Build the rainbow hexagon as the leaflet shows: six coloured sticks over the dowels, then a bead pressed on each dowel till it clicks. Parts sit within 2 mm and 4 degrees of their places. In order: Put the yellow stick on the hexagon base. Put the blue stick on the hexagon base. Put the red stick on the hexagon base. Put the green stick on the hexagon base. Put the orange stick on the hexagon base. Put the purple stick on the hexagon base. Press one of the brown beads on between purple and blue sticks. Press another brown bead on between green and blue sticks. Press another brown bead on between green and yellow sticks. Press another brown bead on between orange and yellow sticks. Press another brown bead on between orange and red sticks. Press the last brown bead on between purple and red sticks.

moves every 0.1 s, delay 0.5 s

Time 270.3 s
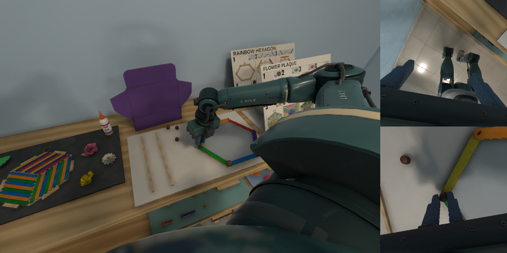C541 R509619361493599513586500551016e583543337 L418550240501600499575500566110e398491168 E459542

R499504501
R500505500
R500505500
R500503500
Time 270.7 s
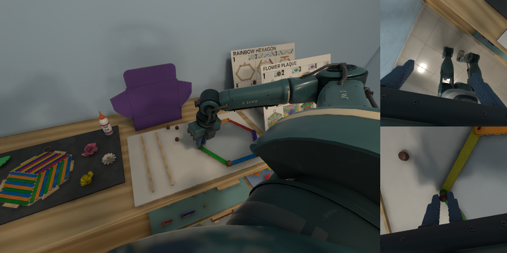C541 R509620360493599513586500551016e583543336 L418550240501600500575500566110e398491169 E459542

hold
hold
R500503500
R500506500
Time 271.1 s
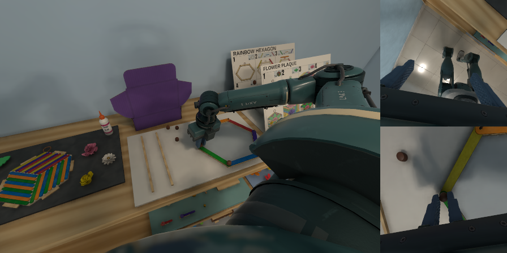C541 R509622360493599513586500551016e583544337 L418550240501600499575500566110e398491168 E459542

R500509500
R500510500
R500510500
hold
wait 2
